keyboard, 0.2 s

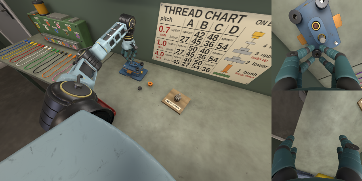R 406 245 -36, -1 100 -1, -4 1 100, 112, tips 19 -66 131, 19 66 131, -19 66 131, -19 -66 131. L -45 427 610, 0 100 0, -83 0 -55, 10, tips 19 13 131, 19 -13 131, -19 -13 131, -19 14 131. Base. Head 47 52. Camera 514, 0 79 61, 100 0 0

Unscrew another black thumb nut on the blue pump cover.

L> e2
